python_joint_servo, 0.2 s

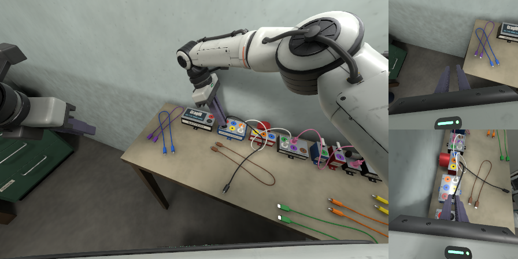R joints 102 -8 -132 45 119 -99 156, 522 -128 941, -21 -47 -86, -91 41 1, 11. L joints 118 78 -103 139 80 -81 61, 410 291 1037, 47 0 -88, 0 -100 -1, 21. Torso joints 373. Base. Head -2 50. Camera 146 -3 1338, 65 -3 -76, -4 -100 0
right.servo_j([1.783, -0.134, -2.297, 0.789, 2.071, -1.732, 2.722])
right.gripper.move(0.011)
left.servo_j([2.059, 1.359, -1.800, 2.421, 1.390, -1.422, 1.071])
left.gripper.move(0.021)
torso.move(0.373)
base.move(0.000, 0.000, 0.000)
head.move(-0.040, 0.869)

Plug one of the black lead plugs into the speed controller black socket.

right.servo_j([1.752, -0.137, -2.301, 0.779, 2.059, -1.711, 2.724])
right.gripper.move(0.000)
left.servo_j([2.058, 1.354, -1.801, 2.417, 1.391, -1.422, 1.071])
